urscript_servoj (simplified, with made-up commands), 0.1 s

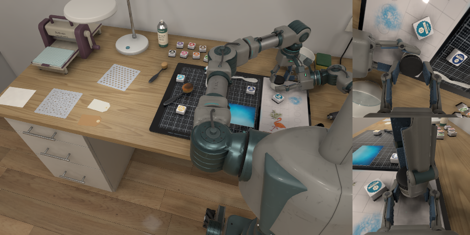R joints 81 20 -79 56 -38 62 -88, 630 33 27, -12 92 -36, 99 13 1, 45. L joints 100 11 -84 63 85 -95 -102, 628 38 62, 0 1 -100, -44 90 1, 50. Torso joints 197. Base. Camera -278 200 788, 61 21 -77, 30 -95 -2
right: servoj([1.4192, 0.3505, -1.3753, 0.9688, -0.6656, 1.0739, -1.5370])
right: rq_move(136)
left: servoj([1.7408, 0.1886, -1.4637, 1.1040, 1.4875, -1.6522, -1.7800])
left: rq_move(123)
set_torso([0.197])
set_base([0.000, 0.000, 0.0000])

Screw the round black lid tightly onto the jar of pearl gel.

right: servoj([1.4202, 0.3481, -1.3770, 0.9688, -0.6667, 1.0751, -1.5359])
right: rq_move(175)
left: servoj([1.7399, 0.1933, -1.4617, 1.1149, 1.4841, -1.6459, -1.8099])
left: rq_move(159)
set_base([0.000, 0.000, -0.0002])
